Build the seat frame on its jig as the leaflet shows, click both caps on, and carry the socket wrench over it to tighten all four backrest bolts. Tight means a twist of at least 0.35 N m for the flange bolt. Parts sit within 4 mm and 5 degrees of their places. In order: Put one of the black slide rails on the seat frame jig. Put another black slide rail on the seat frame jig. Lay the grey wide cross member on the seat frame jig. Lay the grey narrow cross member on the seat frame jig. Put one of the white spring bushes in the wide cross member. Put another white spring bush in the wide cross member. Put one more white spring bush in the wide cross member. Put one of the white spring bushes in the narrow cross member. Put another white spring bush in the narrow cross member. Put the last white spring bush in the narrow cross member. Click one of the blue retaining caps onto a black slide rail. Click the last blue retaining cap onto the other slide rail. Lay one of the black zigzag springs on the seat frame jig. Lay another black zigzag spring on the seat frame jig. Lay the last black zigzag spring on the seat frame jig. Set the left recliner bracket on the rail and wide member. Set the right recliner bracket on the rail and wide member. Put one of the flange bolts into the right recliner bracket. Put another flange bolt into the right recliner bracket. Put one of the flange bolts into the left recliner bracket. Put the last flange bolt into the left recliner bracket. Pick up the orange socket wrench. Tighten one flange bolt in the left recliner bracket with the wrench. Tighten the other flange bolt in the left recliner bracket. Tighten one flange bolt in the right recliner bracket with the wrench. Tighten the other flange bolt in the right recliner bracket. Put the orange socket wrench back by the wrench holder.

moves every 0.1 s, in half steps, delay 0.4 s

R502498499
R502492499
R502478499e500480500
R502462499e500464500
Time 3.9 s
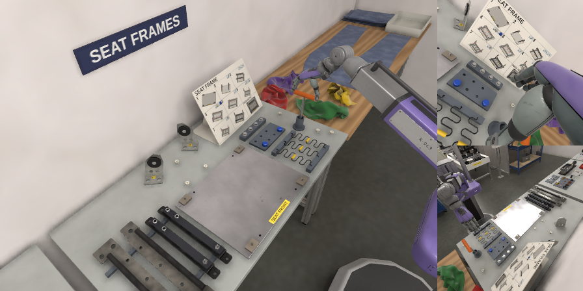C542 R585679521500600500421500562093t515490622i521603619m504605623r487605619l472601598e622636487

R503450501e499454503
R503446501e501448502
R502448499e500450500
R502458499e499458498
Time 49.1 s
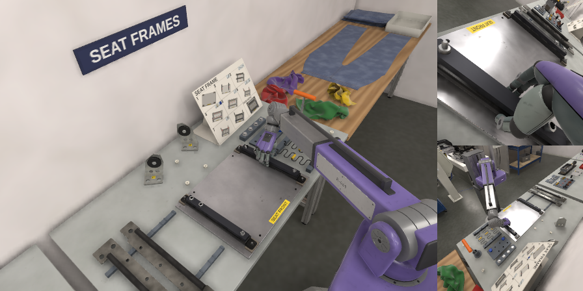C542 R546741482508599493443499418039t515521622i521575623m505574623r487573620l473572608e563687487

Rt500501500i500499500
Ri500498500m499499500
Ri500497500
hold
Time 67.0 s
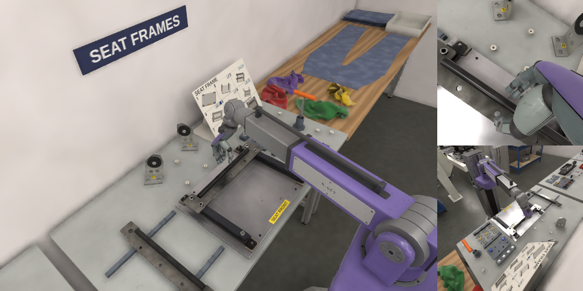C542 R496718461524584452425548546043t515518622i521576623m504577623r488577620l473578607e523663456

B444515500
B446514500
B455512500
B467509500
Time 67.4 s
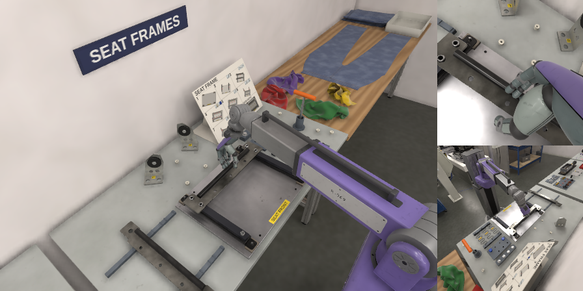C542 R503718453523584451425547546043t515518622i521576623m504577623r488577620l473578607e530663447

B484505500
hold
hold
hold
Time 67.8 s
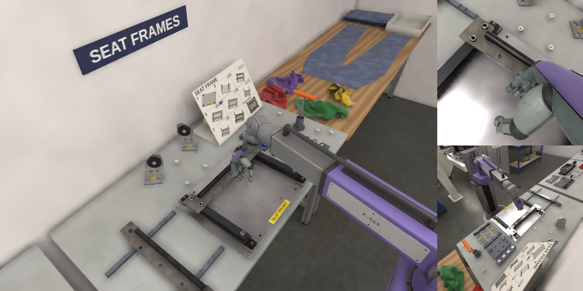C542 R517718435523585452425547546043t515518622i521576623m504577623r488577620l473578607e543663429

hold
R482498480503488501500t499499500i500502500m500501500r500502500l500501500
R456502462506474503500t499495500i500505500m500505500r500505500l500504499
R430506440510460506500t500492500i500508500m500508500r500508500l500508498
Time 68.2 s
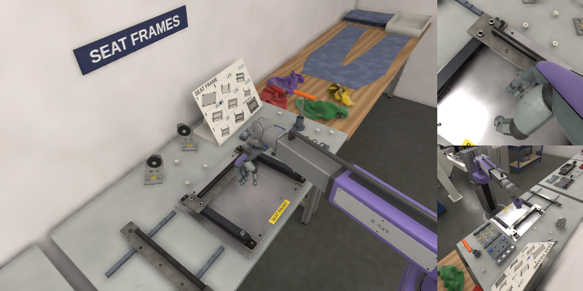C542 R518718432523584452425547546043t515518622i521576623m504577623r488577620l473578607e546663426

R418510429511450508500t500489500i500510500m500510500r500510500l499510497
R407512419512444509500t500489500i500511500m500510500r500511500l500509498
R402514413512442509500l500505499
R400512409511440512500
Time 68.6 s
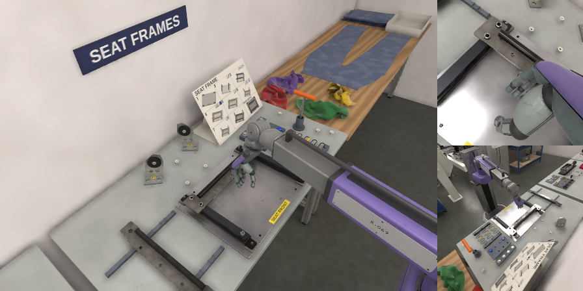C542 R515719428526585455421546541045t515517622i521578623m504578623r488578620l473579607e541663423

R398512410510440515500l500502499
R401512411509440516500
R402514413506440515500
R403512414504440516500
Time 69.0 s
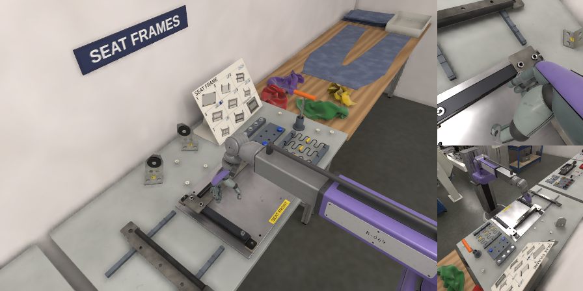C542 R497721414535590474409539512070t515505622i521590623m504589623r488590620l472590604e524665410

R403512414505442518500
R404512413503442519500
R408514416501444518500
R411518421498446517500
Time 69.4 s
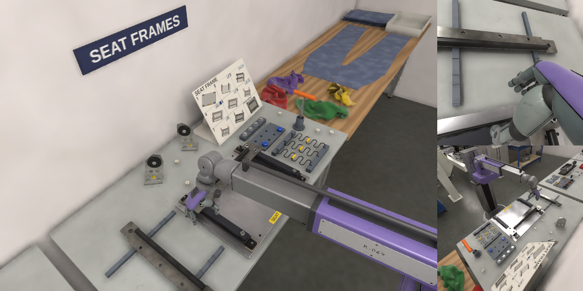C542 R478724398534594493408532479072t515504622i521591622m504591623r488592620l473592603e505668396

R422522433497452515500
R443528451498466513500
R467530468498478508500
R488520486
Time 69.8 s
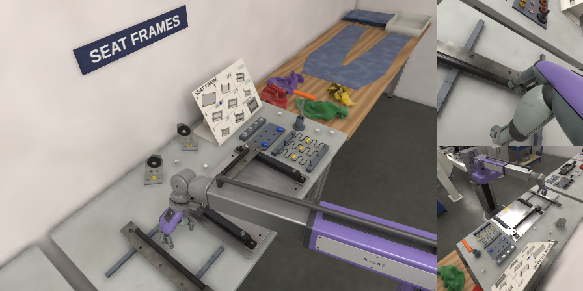C542 R455728379521597510424522439072t515504622i521591622m504591623r488592620l472592603e486671383

hold
R503498501
hold
hold
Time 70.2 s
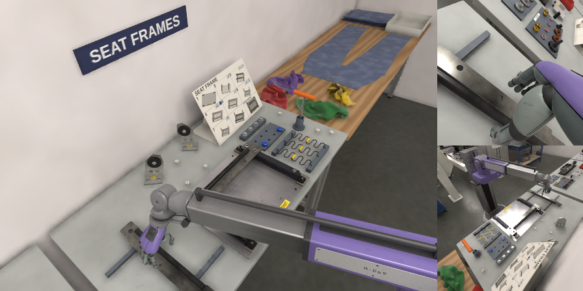C542 R442734368510599513441516421072t515504622i521591622m504591623r488592620l472592603e474677377

hold
hold
R504496503
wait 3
R503516501
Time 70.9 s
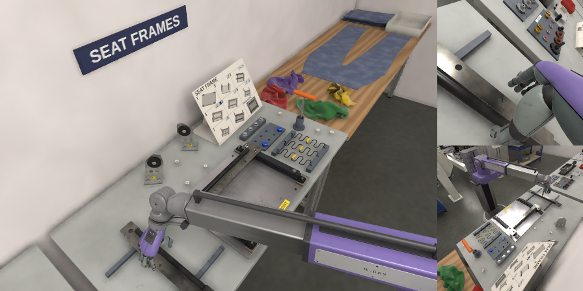C542 R441735367510599512442516420072t515504622i521591622m504591623r488592620l472592603e473678377

R502534499501498502500
R502540499
R503534501
R503526501
R503518501
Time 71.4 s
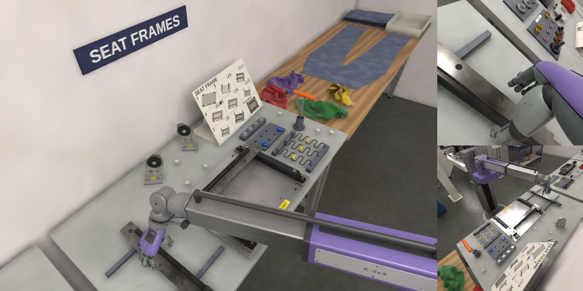C542 R441735368510599512442516420072t515504622i521591622m504591623r488592620l472592603e473679377

R502510499
hold
hold
hold
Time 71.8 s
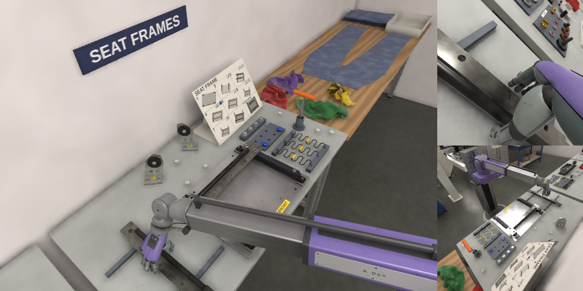C542 R441744368509599513442516420072t515504622i521591622m504591623r488592620l472592603e473686377

Rt500504500i500497501m500496501r500498500l500497501
Rt500506500i500495501m500495501r500497500l500496502
Rm500495500r500497500
Ri500495500m500495500r500497500
Rm500495500r500496500l500497501
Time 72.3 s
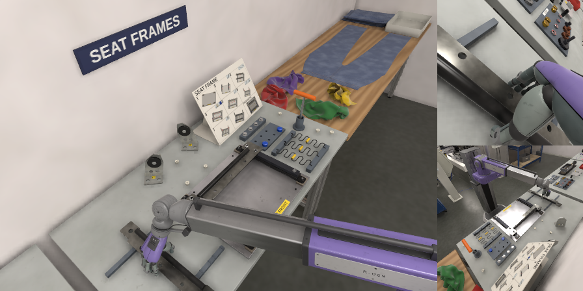C542 R441745368509599513442516420072t515504622i521591622m504591623r488592620l472592603e473687377

Rt500501500i500499500m500495500l500496501
Rt500502500i500503500m500500499r500496500l500496501
Rt500499499i500498500m500499499r500496500l500495501
Rt501518498i499488500m500493499r500493500l500495501
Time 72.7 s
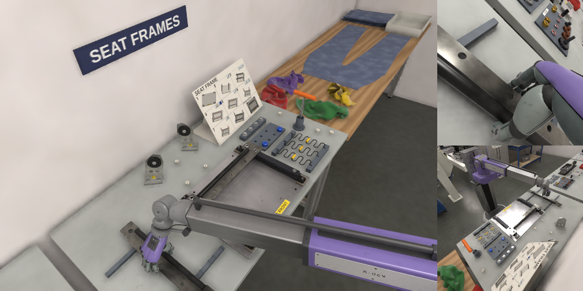C542 R441745368509599513442516420061t515509622i521586623m504585623r488589620l472588605e473687377

Rt503535491i499477498m500487498
Rt504547484i499471496m500484497r500494499
Rr500493499
Rt504546482i499470495m500483496l500498501
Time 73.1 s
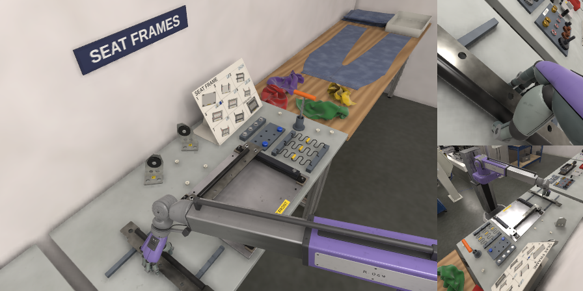C542 R441745368509599513442516420060t515510622i521586623m504584623r488584620l472583606e473687377

Rr500492499
hold
hold
R503496501500502500500
hold
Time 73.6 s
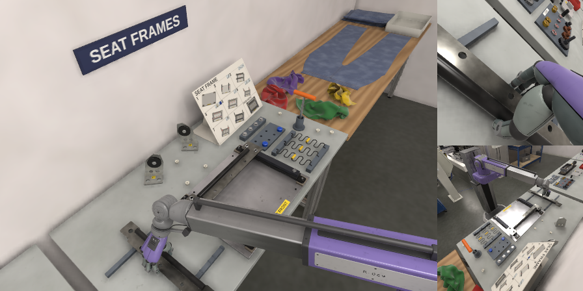C542 R441745368509599513442516420054t515514622i521583623m504582623r487582619l473579607e473687377

hold
R503470501
R506442503
R522414511500510500500
R541398521500518500500
R563404536500528500500
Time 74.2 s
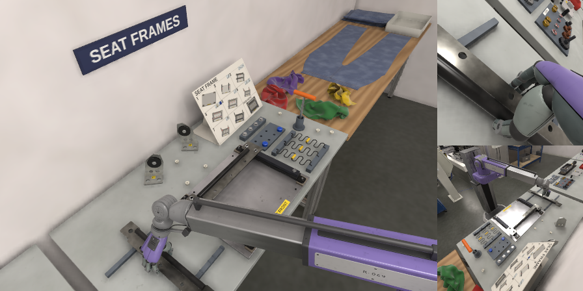C542 R441745368509599513442516420054t515514623i520583623m504582623r487582619l472578607e473687377

R578422546500536500500t501546481
R589444554500540500500
R595458557500542500500
R599472560500544500500
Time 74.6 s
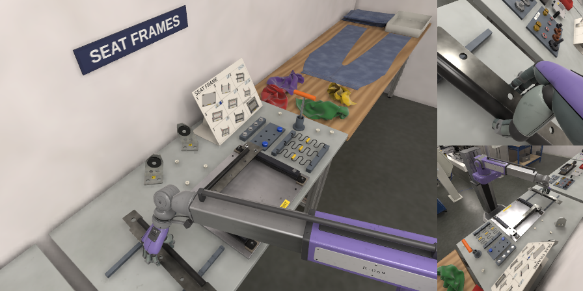C542 R445732370510599512437516424054t517514623i520584623m503582623r487582619l472578607e478675378

R601482559502546499500
R601490559502546499500
R602496560501546497500
R605500563499546498500
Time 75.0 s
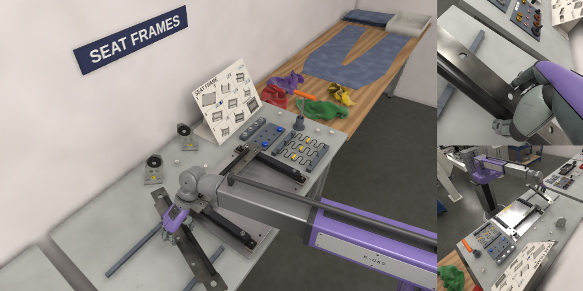C542 R462720380512599509419515443054t516514623i520583623m503582623r487582619l472578607e499665383

R602502560500546500500
R602504560502546499500
R602506560501546497500
R602508560501544497500t501546481r501492500
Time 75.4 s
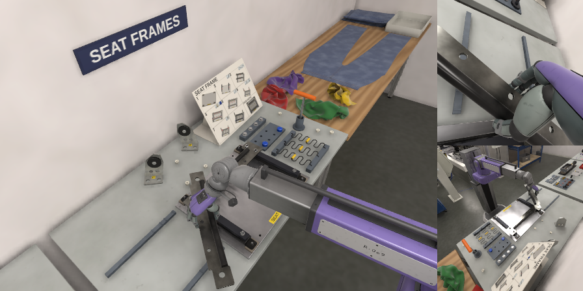C542 R483719392515599504405515473054t516514623i520583623m503582623r487582619l472578607e522664387

R602510560502544499500
R602512560502546499500
R601512559501546497500
R598512558501544497500
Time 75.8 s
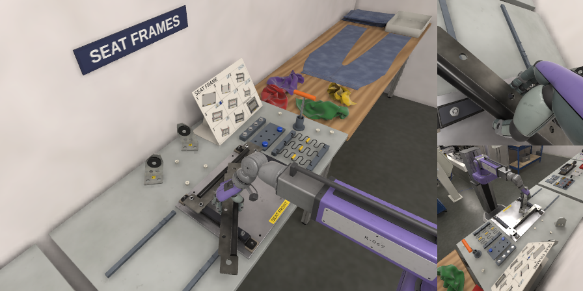C542 R503721404515599499401515505054t515514623i520583623m503582623r487582619l472578607e542666391

R592512555502540499500
R574510544502532499500
R556504531501524497500
R530498518501514497500
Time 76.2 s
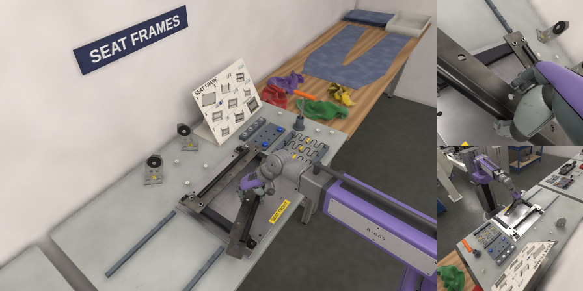C542 R523724416514599494408515536054t514514623i520583623m503582623r487583620l472578607e560668394

R511496508
hold
hold
hold
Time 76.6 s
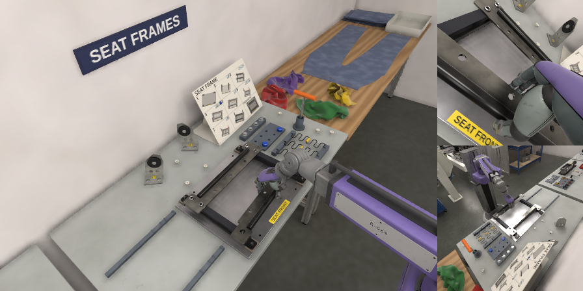C542 R538727425512599491418515555054t514514623i520583623m503582623r487583620l472578607e572671397

hold
hold
R501492497
hold
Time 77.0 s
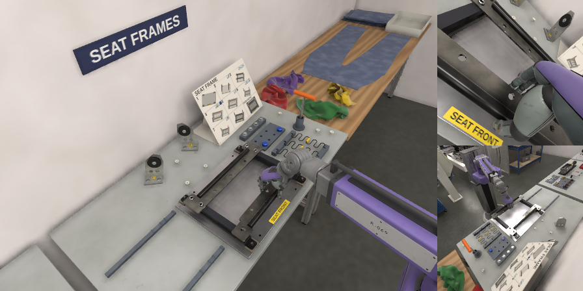C542 R540728426513599491421516559054t514514623i520583623m503582623r487583620l472578607e573671397

hold
R502494499
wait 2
R502494499496500500500
R502498499492498502500
R501504502492498502500
R501508502494500501500
R502504499
